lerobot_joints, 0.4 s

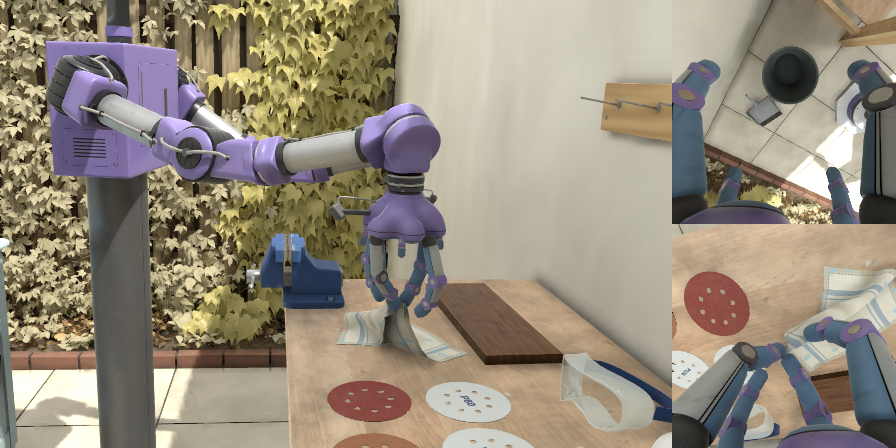R joints 65 25 36 57 -129 -19, 731 -560 999, 1 -1 -100, 71 70 0, 0, tips 0 -11 180, 47 0 179, 0 9 178, -47 0 179. L joints 49 0 55 47 -131 137, 737 258 892, 0 0 -100, 0 -100 0, 195, tips 0 110 179, 110 0 179, 0 -110 179, -110 0 179. Camera 717 -1598 1354, -9 97 -22, 99 10 3
{"right_j1.pos": 65.2, "right_j2.pos": 24.9, "right_j3.pos": 36.3, "right_j4.pos": 56.8, "right_j5.pos": -129.2, "right_j6.pos": -18.7, "right_grip.pos": 0, "right_thumb_x.pos": 0.0, "right_thumb_y.pos": -10.7, "right_thumb_z.pos": 179.5, "right_index_x.pos": 47.0, "right_index_y.pos": 0.0, "right_index_z.pos": 178.6, "right_middle_x.pos": 0.0, "right_middle_y.pos": 8.8, "right_middle_z.pos": 177.8, "right_ring_x.pos": -46.7, "right_ring_y.pos": -0.1, "right_ring_z.pos": 178.6, "left_j1.pos": 48.8, "left_j2.pos": 0.0, "left_j3.pos": 55.1, "left_j4.pos": 47.5, "left_j5.pos": -130.7, "left_j6.pos": 137.4, "left_grip.pos": 100, "left_thumb_x.pos": 0.0, "left_thumb_y.pos": 109.8, "left_thumb_z.pos": 178.8, "left_index_x.pos": 109.9, "left_index_y.pos": 0.0, "left_index_z.pos": 178.8, "left_middle_x.pos": 0.0, "left_middle_y.pos": -109.9, "left_middle_z.pos": 178.8, "left_ring_x.pos": -109.9, "left_ring_y.pos": 0.0, "left_ring_z.pos": 178.8}

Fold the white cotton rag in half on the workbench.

{"right_j1.pos": 62.1, "right_j2.pos": 26.9, "right_j3.pos": 41.3, "right_j4.pos": 62.6, "right_j5.pos": -134.5, "right_j6.pos": -14.3, "right_grip.pos": 0, "right_thumb_x.pos": 0.0, "right_thumb_y.pos": -9.4, "right_thumb_z.pos": 178.9, "right_index_x.pos": 46.9, "right_index_y.pos": 0.0, "right_index_z.pos": 178.7, "right_middle_x.pos": 0.0, "right_middle_y.pos": 5.2, "right_middle_z.pos": 175.1, "right_ring_x.pos": -47.0, "right_ring_y.pos": 0.0, "right_ring_z.pos": 178.7, "left_j1.pos": 48.8, "left_j2.pos": 0.0, "left_j3.pos": 55.1, "left_j4.pos": 47.4, "left_j5.pos": -130.7, "left_j6.pos": 137.4, "left_grip.pos": 100, "left_thumb_x.pos": 0.0, "left_thumb_y.pos": 109.8, "left_thumb_z.pos": 178.8, "left_index_x.pos": 109.9, "left_index_y.pos": 0.0, "left_index_z.pos": 178.8, "left_middle_x.pos": 0.0, "left_middle_y.pos": -109.9, "left_middle_z.pos": 178.8, "left_ring_x.pos": -109.9, "left_ring_y.pos": 0.0, "left_ring_z.pos": 178.8}
